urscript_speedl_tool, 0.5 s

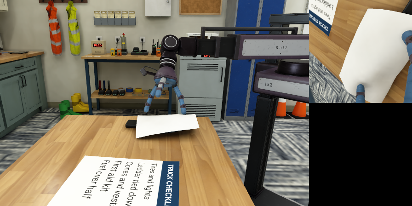R 32 266 771, -11 80 -58, 20 59 78, 142, tips 0 -101 136, 70 41 147, -71 41 147. Camera 1260, 0 31 95, 100 -1 0

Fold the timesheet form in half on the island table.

speedl(in_tool([-0.002, -0.034, -0.046, 0.00, 0.00, 0.00]), a=5)
rq_move(0)
set_thumb([0.000, 0.000, 0.000])
set_index([0.000, 0.000, 0.000])
set_middle([0.000, 0.000, 0.000])
